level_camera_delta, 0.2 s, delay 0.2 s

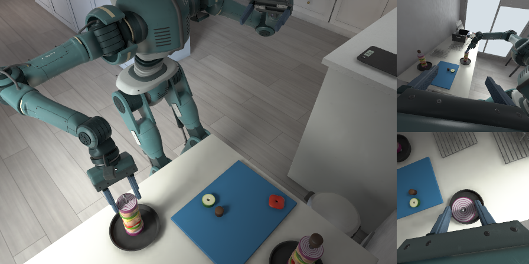R -190 686 402, 27 89 -36, -80 -1 -60, 55. L 191 417 867, -53 36 -77, -79 12 60, 110. Base. Camera 853, 0 72 69, 100 0 0

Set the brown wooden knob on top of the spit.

R500500500500500500515 L500500500
